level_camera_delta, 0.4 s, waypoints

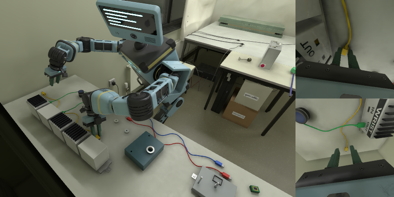R -548 580 833, -38 92 5, -40 -11 -91, 33. L -229 708 541, 11 91 -39, 70 21 68, 21. Base. Camera 729, 4 62 78, 100 -7 0

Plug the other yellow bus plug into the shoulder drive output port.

R501500499500499500500 L501499501500500500479 B499500500
